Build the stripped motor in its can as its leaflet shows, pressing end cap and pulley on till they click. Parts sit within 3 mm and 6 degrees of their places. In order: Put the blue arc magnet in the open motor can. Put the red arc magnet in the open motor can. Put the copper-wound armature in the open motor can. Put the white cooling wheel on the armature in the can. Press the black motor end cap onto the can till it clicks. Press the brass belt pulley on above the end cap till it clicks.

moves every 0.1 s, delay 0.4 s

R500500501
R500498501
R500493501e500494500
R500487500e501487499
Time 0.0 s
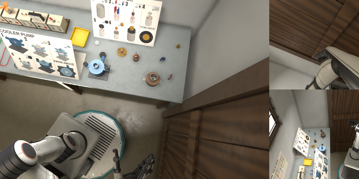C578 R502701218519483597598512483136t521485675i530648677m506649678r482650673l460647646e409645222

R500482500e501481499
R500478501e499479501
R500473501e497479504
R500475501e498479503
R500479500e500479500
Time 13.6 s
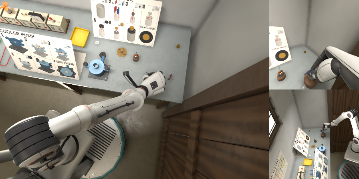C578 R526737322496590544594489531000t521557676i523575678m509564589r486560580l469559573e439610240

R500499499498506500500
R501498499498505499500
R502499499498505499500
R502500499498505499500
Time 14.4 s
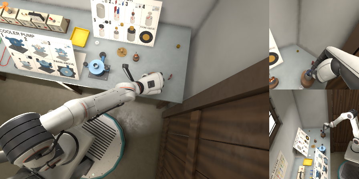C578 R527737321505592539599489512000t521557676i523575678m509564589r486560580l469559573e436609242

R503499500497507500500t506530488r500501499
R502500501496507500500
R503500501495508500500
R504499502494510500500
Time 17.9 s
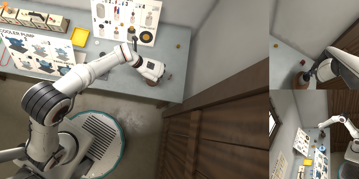C578 R533740326517599498595483474000t522557676i523575678m509564589r486561579l469559572e441620264

R499504500500500498500
R499504499
R500504499500500498500
R500503499
hold
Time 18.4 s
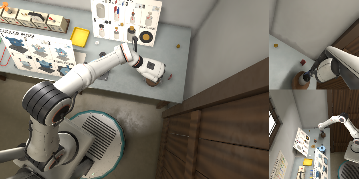C578 R533741326518598498595482474000t522557676i523575678m509564589r486561579l469559572e441621265

hold
R500499499
hold
hold
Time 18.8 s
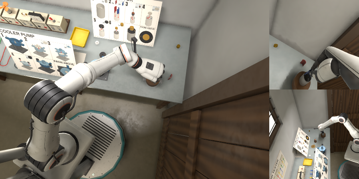C578 R534743326520598497595480474000t522557676i523575678m509564589r486561579l469559572e442622266

R502501499
R505503498
R506505498
R504505498501500499500
hold
R500500499
hold
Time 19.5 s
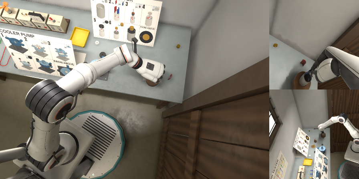C578 R535744326520598497595480474000t522557676i523575678m509564589r486561579l469559572e443623267

hold
hold
hold
R500501499
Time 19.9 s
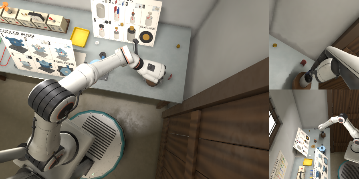C578 R536745326520598498594480474000t522557676i523575678m509564589r486561579l469559572e443623267

R500502499
R500503499
R500502499
R500502499
R499502499
R499503499
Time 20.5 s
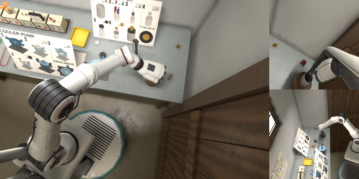C578 R536746326520598498594480474000t522557676i523575678m509564589r486561579l469559572e444624267

R500503499
R500502499499500501500
R500502499
R500502499501500501500
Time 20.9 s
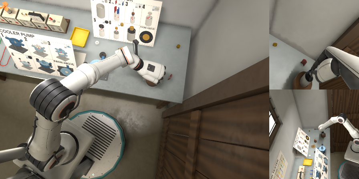C578 R536747326520598498594480474000t522557676i523575678m509564589r486561579l469559572e444624268

R500502499501500502500
R500501499501500502500t507531487i506471487
R500502499500500502500
R500502499500500502500
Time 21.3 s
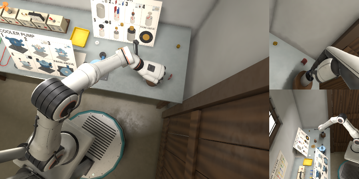C578 R536749326519598497595481474000t522557676i523575678m509564589r486561579l469559572e445625268

R501502499501500502500
R501503499501500502500
R500504499501500502500
R500504499501500502500
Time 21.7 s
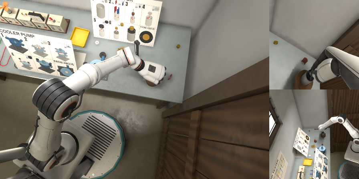C578 R536750326516599498595484474000t522557676i523575678m509564589r486561579l469559572e445625268

R499499499500500500500
hold
R499499500
hold
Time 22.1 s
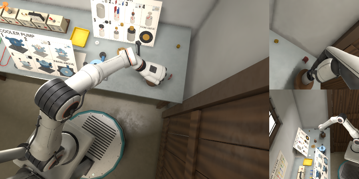C578 R536752326513599499596488474000t522557676i523575678m509564589r486561579l469559572e447626268

hold
hold
Rt505526490i505474489
Rt502511496i502489496
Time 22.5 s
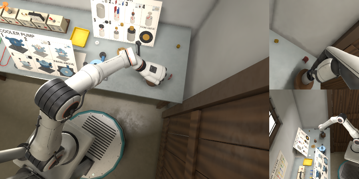C578 R536751326513599498596487474000t522557676i523576678m509564589r486561579l469559572e446626268

Rt500499500i500501500
Rt500499500
Rt501499500i500501500
Rt501499500i500502500
Rt500496500i499505500m500500501r500500501l500500501
Rt500494500i499507499m500501505r500496504l500500504
Rm500498509r500497509l500499505
Rt500498500m500499506r500499506l501498505
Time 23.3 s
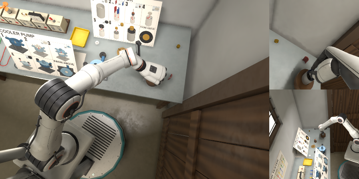C578 R536751326513599498596487474000t522554676i523578678m509564589r486561579l469559572e446626268

Ri500501501m500498508r500500504l501499504
Rm500498506r500500503l501497505
Rm500498505l501498504
Rm500500503r500500503l501498504
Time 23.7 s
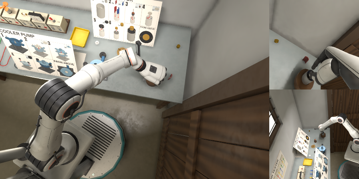C578 R536752326513599498596487474003t522549676i522584677m509563597r486557586l469559577e446626268

Rr500500503
R500498499r500500503l500500502
R501492499
R504484498502501500500
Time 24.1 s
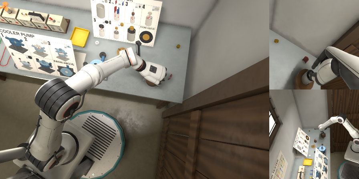C578 R536751326513599498596487474003t522549676i523584678m509561604r486557591l470555584e446626268

R519490495507503499500
R536504491513505498500
R546515488517506498500
R547517488518506497500
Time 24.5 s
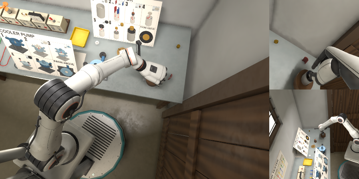C578 R538747326514599501595487472003t522549676i523584678m509562605r486557593l469555585e446624267

R537514490515505496500
R525509493510504496500
R513505496506503497500
R505501498
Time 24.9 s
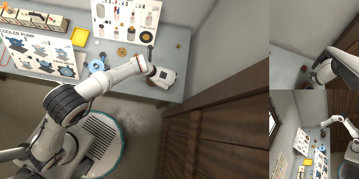C578 R555752323516597520593492463003t522549676i523584678m509562605r486557593l469555585e455628264

hold
hold
hold
R497500506
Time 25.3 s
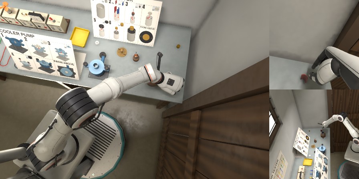C578 R563755322520594529591493459003t522549676i523584678m509562605r486557593l469555585e459631263

R496501514500499499500
R496503518
R496506517
R497509510500499500500
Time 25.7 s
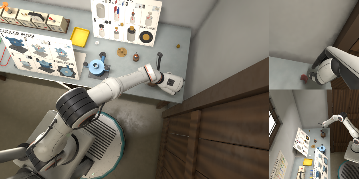C578 R563755324521594529591493459003t522549676i523584678m509562605r486557593l469555585e459631263

R498511503
R500510499
R500509499
R499505499
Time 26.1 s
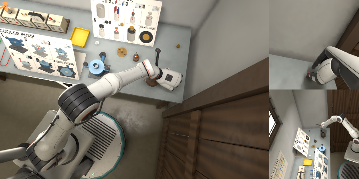C578 R561758330521594528591492460003t522549676i523584678m509562605r486557593l469555585e459634267

hold
hold
hold
Rt500502500i500497500
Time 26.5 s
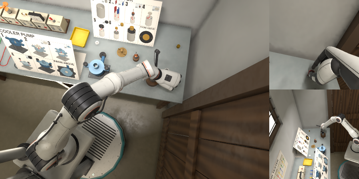C578 R561762330521594529591492460003t522549676i523584678m509562605r486557593l469555585e461636268

Rt500504500i500494500
hold
Rt500504500i501494499
Rt500503500i501494500
Rt500503500
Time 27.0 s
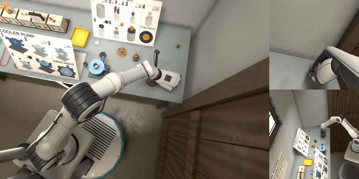C578 R561762330521594529591492460000t522551676i523582679m509562605r486557593l469555585e461636268

Rt500502499i501497498l501500499
Rt500508497i501492496m500500497r500500497l501501497
Rt501513495i502488494m500500495r500500496l501501496
Rt501513496i502487495r500500496l501501496
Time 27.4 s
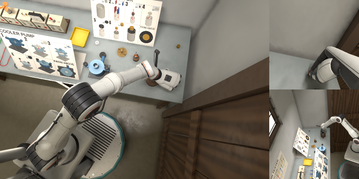C578 R561762330521594529591492460000t522554677i523576679m509562605r486557593l470555585e461636268

Rm500500495r500500496l501501496
Ri502487495m500500496r500500496
Rt501508498i501491497m500500496r500501496l500501497
Rt501504499i501495498m500500496r500501496l500500497
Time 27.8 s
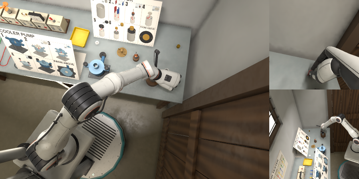C578 R561762330521594529591492460000t521556676i523576678m509562600r486557589l470556580e461636268

Rm500500496r500501496l500501497
R500497499m500500496r499501497l500501497
R499489499m500501497r499501498
R496479500500502500500r499502498l500501498
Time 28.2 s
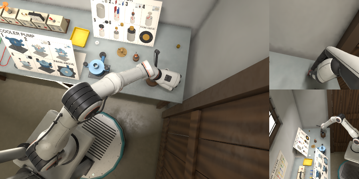C578 R561762330521594529591492460000t521555676i523576678m509562594r486558584l470557576e461636268

R485467500500505500500i501493498m500501498
R474460501499508500500r500502499
R466456502499510500500t501507498i501492498m500501499r500501499
R461459502499511500500t501508498i501491497
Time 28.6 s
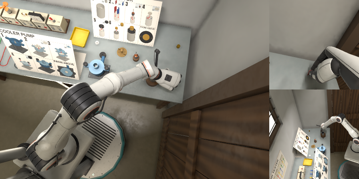C578 R560756329521593528590492458000t521555676i523576678m509563591r486560581l469559573e459634267

R456467501499512501500t502510497i502489496m500500499
R451475502499512501500t502511496i502488495
R447486503499512501500t502513496i502487495
R445497503499512501500
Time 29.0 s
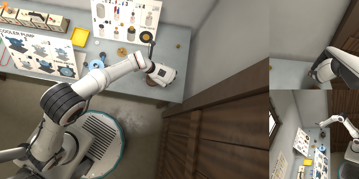C578 R545738330527593525583491445000t521555676i523576678m509564590r486561580l469559573e447623264

R446509502499512501500
R449519502499512502500
R453529502500512502500
R458535501500511501500
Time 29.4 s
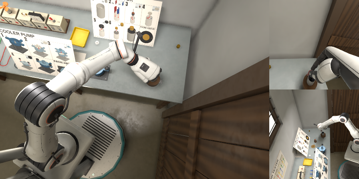C578 R525733330530593521573491432000t522556676i523576678m509564589r486561580l469559573e435618264

R463540500499511501500
R467541500499511501500
R475533500500508501500
R483523500500505502500
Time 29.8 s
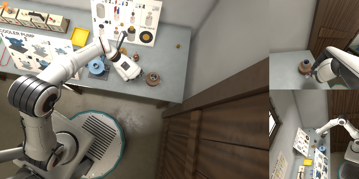C578 R505745331533593516560492420000t522556676i523576678m509564589r486561580l469559573e431622272

R491511499500503502500
R497503499500501501500
hold
hold
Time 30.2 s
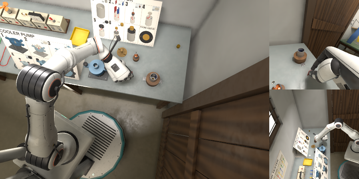C578 R494759331535593511549492413000t522556676i523576678m509564589r486561580l469559573e429630282

hold
R500501499
R500502499
R500504499
R500504499
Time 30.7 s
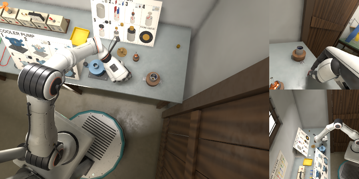C578 R493760331534593510549492413000t522556676i523576678m509564589r486561580l469559573e429630283

R500504498
R500503498
R500504499
R500504499
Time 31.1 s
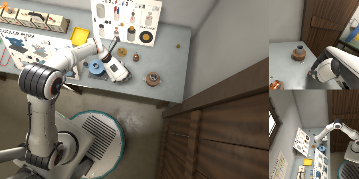C578 R493762331534593510549492413000t522556676i523576678m509564589r486561580l469559573e430631284

R500499499
hold
R500499499
hold
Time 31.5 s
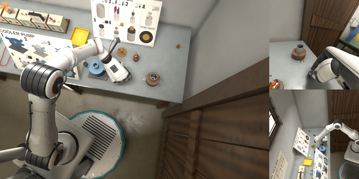C578 R493763331534593510549492413000t522556676i523576678m509564589r486561580l469559573e430632284

hold
hold
Rt502509497i502490497
Rt501503499i501497499
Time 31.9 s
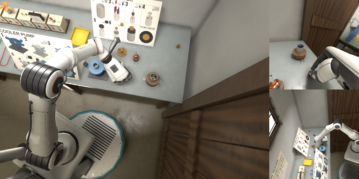C578 R493763331534593510549492413000t522556676i523576678m509564589r486561580l469559573e430632284

Rt500499500i500501500
Rt500499500
Rt500498500i499501500
Rt500498500i499502500
Rt500495500i499505500m500499503r500499502l500499502
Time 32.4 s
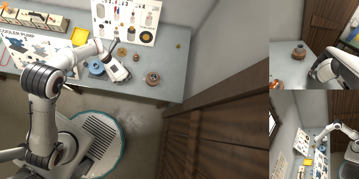C578 R493763331534593510549492413000t522555676i524577678m509564589r486561580l469559573e430632284

Ri499506500r500498506l501498505
Rm500499509r500499505l500498504
Rm499499506r500498509l501496505
Rl501497505
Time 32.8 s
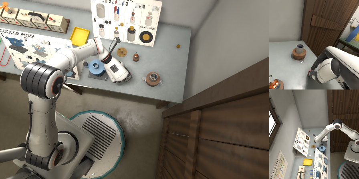C578 R493763331534593510549492413000t522551676i523581678m510563591r486560581l469558574e430632284

Rm500500503r500499506
Rm500500503r500500503l501500502
Rm500500503l501501502
Rm500500503r500500501
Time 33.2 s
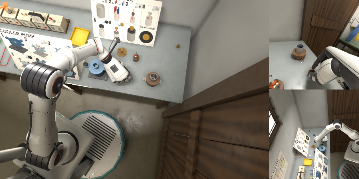C578 R493763331534593510549492413003t522549676i522584678m509562598r486557591l470554581e430632284

R500498499m500500503l500501502
R500490499m500500503
R500482498500499500500m500500503
R500481498501491500500
R501484499501483499500
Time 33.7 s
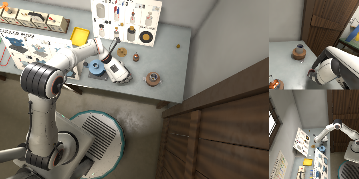C578 R493763331534593510549492413003t522549676i522584678m509562602r486557593l470555583e430632284

R502488498502477498500
R502492498502474498500
R502494498503473498500
R502494498503473498500
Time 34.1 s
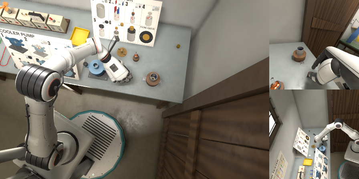C578 R493756331533593515559492420003t522549676i522584678m509562605r486557594l470555584e428625278

R502495498503474499500
R502495498503476500500
R501495498503479500500
R501496498503480499500
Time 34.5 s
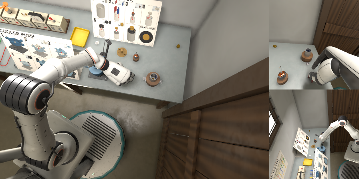C578 R494753332527592529583492445003t522549676i522584678m509562605r486557594l470555584e426617267

R502497499503482500500
R502497499502484500500
R502496500502485500500
R502497499502486501500
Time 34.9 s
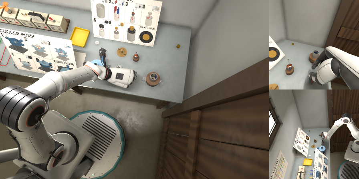C578 R495751333515590540598493480003t522549676i522584678m509562605r486557594l470555584e427612257

R502498499503487501500
R502498499503488500500
R502498500502488500500
R502497501501488501500
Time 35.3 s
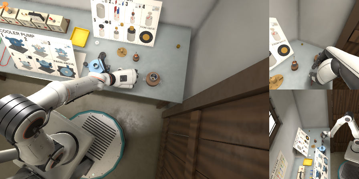C578 R495750333505590544600493503003t522549676i522584678m509562605r486557594l470555584e429611252

R502498500502489501500
R502498500502489501500
R502499500502489501500
R503499501502489501500
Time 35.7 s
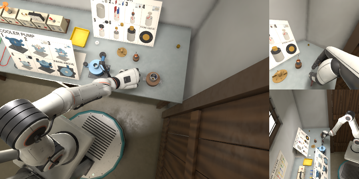C578 R495750333497589546598493519003t522549676i522584678m509562605r486557594l470555584e432610249

R503499501502489501500
R503499501501488501500
R503500501501487501500
R503501502502485501500
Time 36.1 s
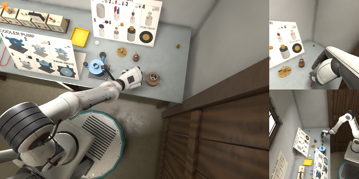C578 R496749334489588547593493535003t522549676i522584678m509562605r486557594l470555584e436611248

R503501502502484502500
R504501502502482502500
R504502502502478502500
R504503503502476503500
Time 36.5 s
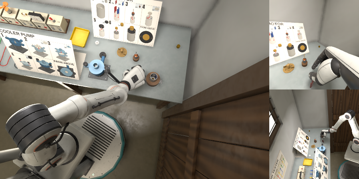C578 R497749335478587544583493555003t522549676i522584678m509562605r486557594l470555584e442613248

R504504503502474503500
R504505503502473503500
R504505503501473504500
R504504504501473504500
